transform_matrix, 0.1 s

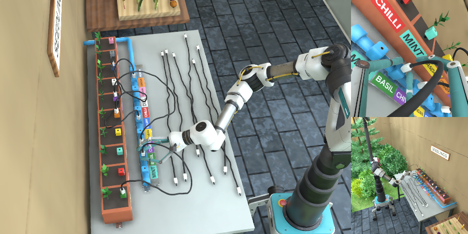R 781 -56 866, 89 2 -46, 22 -90 38, 35, tips 0 -23 200, 21 12 200, -20 12 200. Base. Camera 644 887 2294, 0 -62 -78, -100 0 0
matrix: 0.409 0.222 0.885 0.781 0.439 -0.898 0.023 -0.056 0.800 0.379 -0.465 0.866; gripper: 0.035; thumb: 0.000 -0.023 0.200; index: 0.021 0.012 0.200; middle: -0.020 0.012 0.200
base: 0.000 0.000 0.000

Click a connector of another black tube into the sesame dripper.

matrix: 0.440 0.140 0.887 0.780 0.264 -0.964 0.021 -0.056 0.858 0.225 -0.461 0.868; gripper: 0.034; thumb: 0.000 -0.024 0.200; middle: -0.021 0.012 0.200
